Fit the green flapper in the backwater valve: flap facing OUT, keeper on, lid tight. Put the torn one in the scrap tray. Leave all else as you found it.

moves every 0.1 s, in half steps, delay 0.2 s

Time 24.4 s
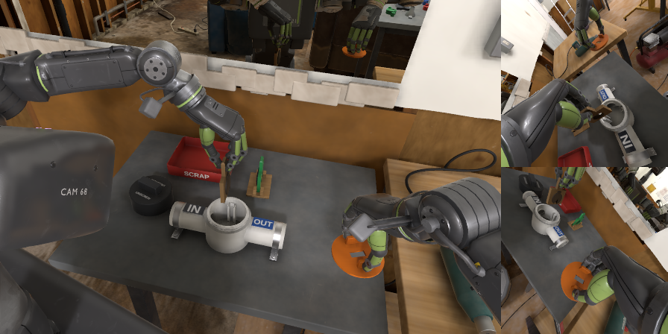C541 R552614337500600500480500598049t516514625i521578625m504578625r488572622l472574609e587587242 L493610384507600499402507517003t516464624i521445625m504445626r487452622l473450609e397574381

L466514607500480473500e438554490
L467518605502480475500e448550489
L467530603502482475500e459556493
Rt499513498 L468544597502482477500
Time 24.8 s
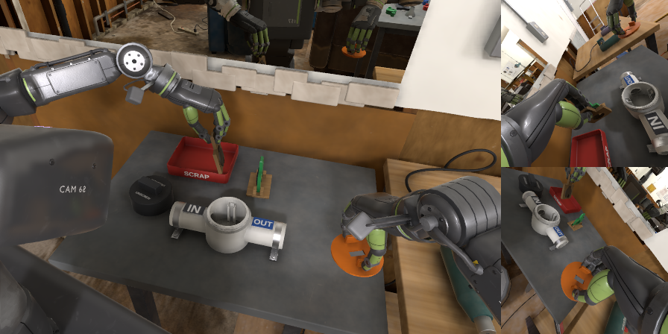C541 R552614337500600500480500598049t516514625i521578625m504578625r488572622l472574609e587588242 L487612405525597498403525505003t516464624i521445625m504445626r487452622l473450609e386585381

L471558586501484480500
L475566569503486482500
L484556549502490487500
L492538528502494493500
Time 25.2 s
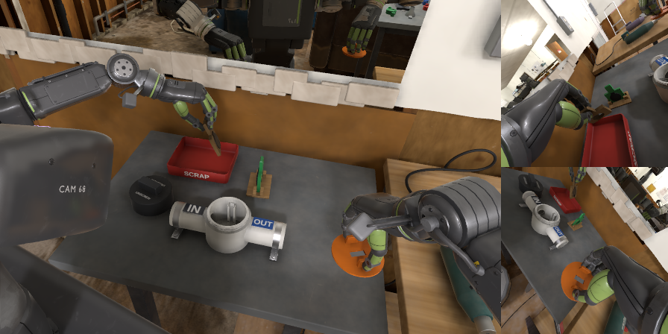C541 R552614337500600500480500598049t515514624i521578625m504578625r488572622l472574609e587587242 L480621430543590504410543492003t516464624i521445625m504445626r487452622l473450609e382595381

L499518508
L502506499
L502500496
hold
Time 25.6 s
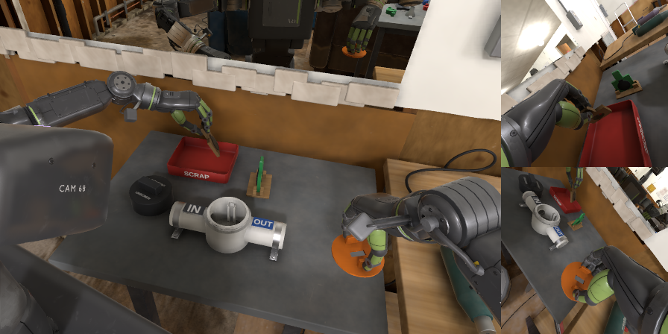C541 R552614337500600500480500598049t515514624i521578625m504578625r488572622l472574609e587588242 L477629438549587507414549488003t516464624i521445625m504446626r487452622l473450609e382602381

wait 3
L503498495
Rt501513499i499492500
hold
hold
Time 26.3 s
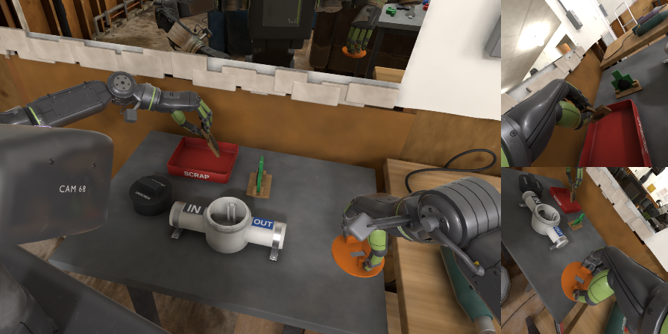C541 R552614337500600500480500598049t515514624i521578625m504578625r488572622l472574609e587588242 L477629438549587507414549488003t516464624i521445625m504446626r487452622l473450609e382602381

L502516496
L502530496502498499500
L503540497
L502542496e489522494
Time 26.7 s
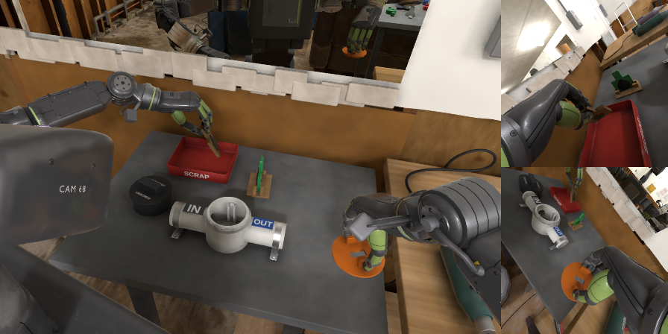C541 R552614337500600500480500598049t515514625i520578626m504578625r488572622l472574609e587588242 L477630438549587507414549488003t516464624i521445625m504446626r487452622l473450609e382603381

L502534496
L502522496
L502512496
hold
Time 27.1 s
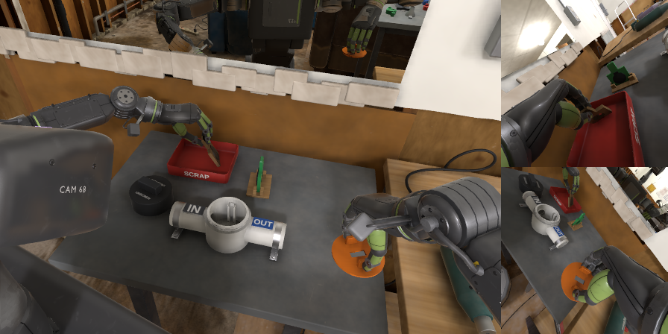C541 R552614337500600500480500598049t515514625i520578626m504578625r488572622l472574609e587588242 L477639438549587508414550487003t516464624i521445625m504446626r487452622l473450609e382606381

hold
hold
hold
hold
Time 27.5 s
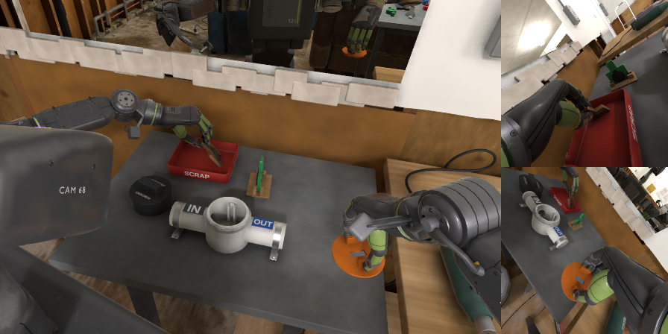C541 R552614337500600500480500598049t515514625i520578626m504578625r488572622l472574609e587588242 L477640438550586508414550488003t516464624i521445625m504446626r487452622l473450609e382607381

hold
hold
L502504496t500494498i499504499m500503499
Lt500499500i500500501m500501500
L503500497t500502500i500498500m500498500r500498500l500498500
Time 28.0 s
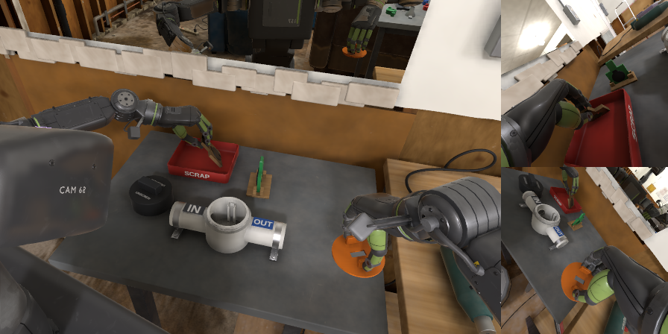C541 R552614337500600500480500598049t515514625i520578626m504578625r488572622l472574609e587588242 L477640438550586508414550488003t516464624i521445625m504446626r487452622l473450609e382607381

L502492496t500504500i500496500m500495500r500495500l500495500
L492476494t500509499i500489499m500487499r499484500l500486500
L485460489498500501500t500511499i500488499m500487499r500481500l500484500
L503438479498506510500t499507500i500491500m500491500l500489500
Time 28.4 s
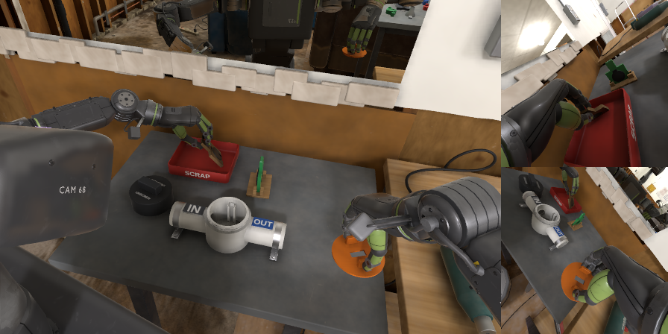C541 R552614337500600500480500598049t515514625i520578626m504578625r488572622l472574609e587588242 L477640438550587508414550488008t516467625i521443626m504444626r487450622l473448609e382607381

L532426467497512518500t499502500m500497500l500492500
L571440457497516527500e552446521
L600466450498518534500e580446525
L614490445497520537500t500499500e599458522
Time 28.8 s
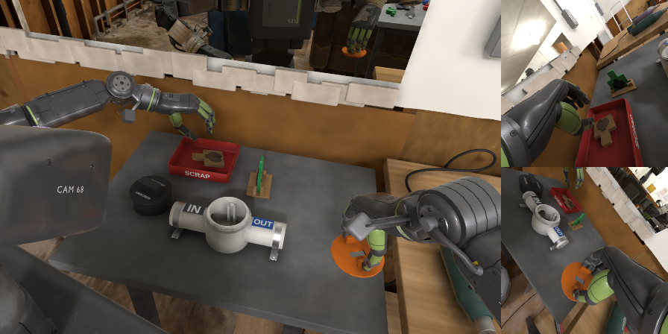C541 R552614337500600500480500598049t515514625i520578626m504578625r488572622l472574609e587588242 L478628434544590505411544491030t515476624i521432625m504431625r487431622l473432609e383600381

L613508447499520535500e611468518
L607522449502520536500
L598520451502518533500
L576516460503514524500
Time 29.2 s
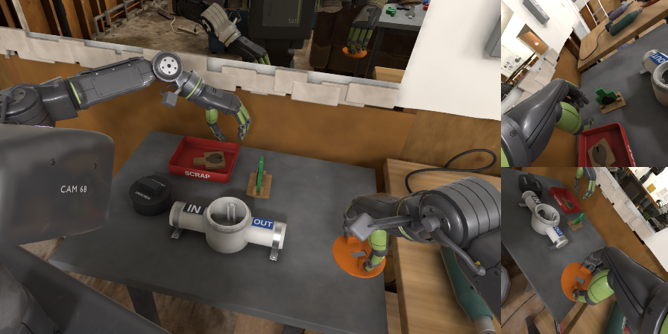C541 R553614337500600500481500598049t515514625i520578626m504578625r488572622l472574609e587588242 L499625424520598499402520504029t515475624i521431626m504432625r487431622l473430609e407588386

L551512474503508516500
L525506486502504509500
hold
hold
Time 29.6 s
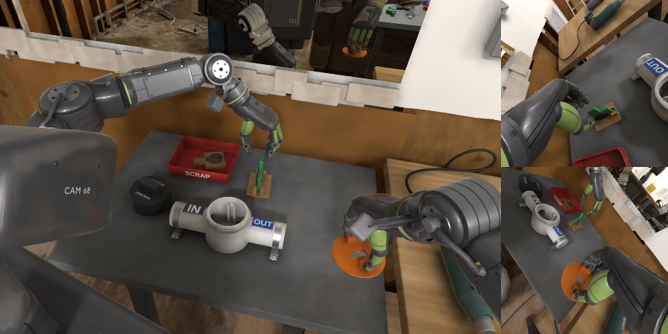C541 R553614337500600500480500598049t515514625i520578626m504578625r488572622l472574609e587588242 L515629416501600499401501514028t515475624i521431626m504431625r487431622l473430609e429585384

L502502499
hold
hold
L503500500
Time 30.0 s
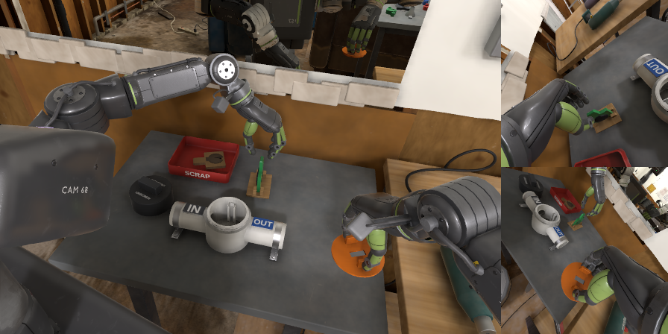C541 R552614337500600500480500598049t515514625i520578626m504578625r488572622l472574609e587587242 L515629415499600500401499515028t515475624i521431626m504431625r487431622l473430609e431585384

hold
hold
hold
L502512499t500496500i500506500m500505500r500505500l500505500
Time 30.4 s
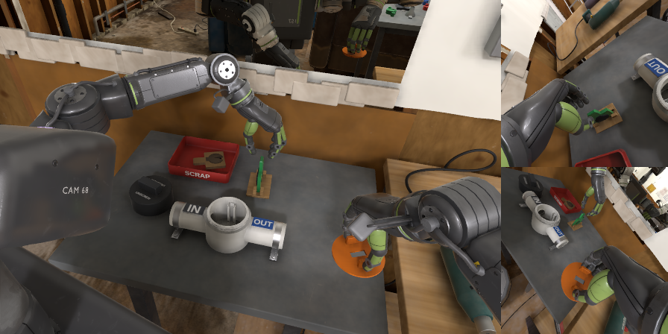C541 R552614337500600500480500598049t515514625i520578626m504578625r488572622l472574609e587588242 L515629415499600500401499515028t515475624i521431626m504431625r487431622l473430609e431585383

L502522499502500499500
L502528499t500496500i500506500m500505500r500505500l500505500e471512509
Rt500514498 L502530499t500496500i500506500m500505500r500505500l500506500
L502526499i500506500m500505500r500505500l500506500
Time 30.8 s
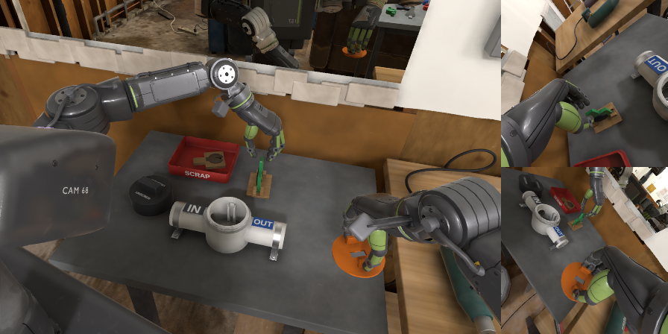C541 R552614337500600500480500598049t515514625i520578626m504578625r488572622l472574609e587588242 L516632415500600500401500515020t515471624i521436626m504436625r487435622l473434610e431587384

L500522497t500497500i500506500m500505500r500506500l500506500
L503512497t500496500i500506500m500505500r500506500l500506500
L503506497t500496500i500506500m500505500r500506500l500506500
Lt500496500i500506499m500505500r500506500l500505500
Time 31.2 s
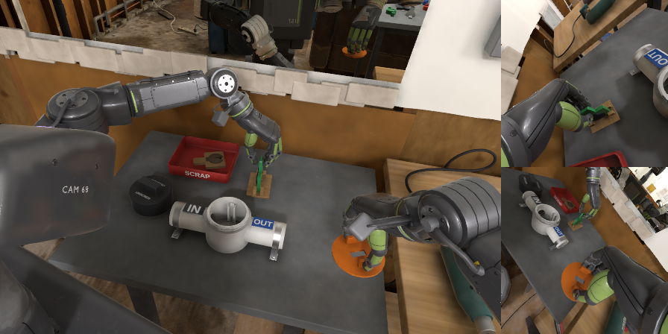C541 R552614337500600500480500598049t515514624i520578626m504578625r488572622l472574609e587587242 L515637416500600500401500515010t515468624i521443626m504442625r487442622l472441610e430589384

Lt500501500i500502499m500505500
Lt500496499i499504499m500500499r500506500l500505500
Lt501490497i499505498m500500499
Lt501485495i499508497m500501498
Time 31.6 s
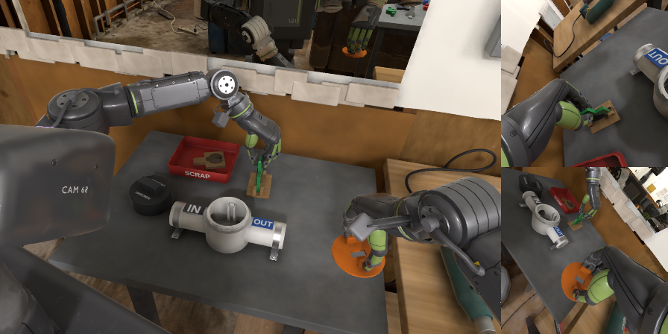C541 R552614337500600500480500598049t515514624i520578626m504578625r488572622l472574609e587587242 L516637415500600500401500515006t515467625i522447626m504446626r487448622l472446610e430589384

hold
Li499509497m500504498
hold
L500500497t502488497
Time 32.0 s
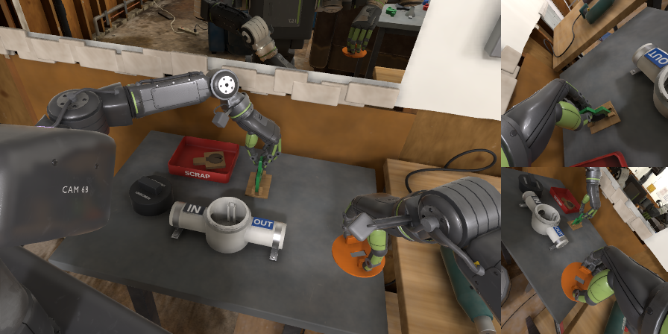C541 R552614337500600500480500598049t515514624i520578626m504578625r488572622l472574609e587587242 L516637416500600500401500515004t515464624i521447626m504445625r487452622l472451610e430589384

hold
hold
hold
L500476497
L500446497
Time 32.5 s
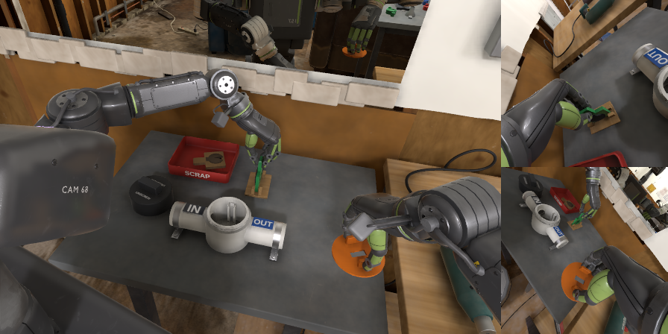C541 R552614337500600500480500598049t515514624i520578626m504578625r488572622l472574609e587587242 L515637415500600500401500515004t515465624i521447626m504445625r487452622l472451610e430589384

L500412494500492500500
L499396487500480500500e464444495
L492414475500456500500e434424491
L485448465500432500500e415416484
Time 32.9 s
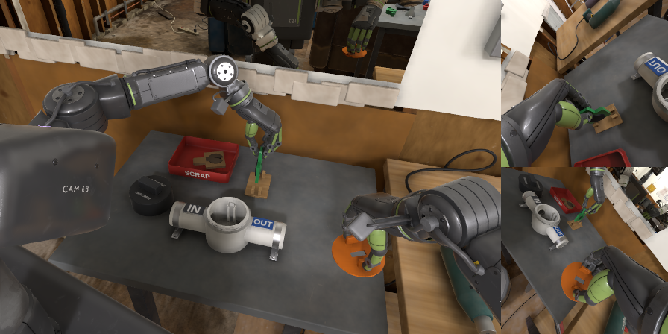C541 R552614337500600500480500598049t515514624i520578626m504578625r488572622l472574609e587587242 L515627415500600500401500513004t515464624i521447626m504445625r487452622l472451610e430584384

L483478459499422498500e421420476
L486492459499420498500e443422468
L487502461497420500500e466424461
L489504460497420500500e486426454
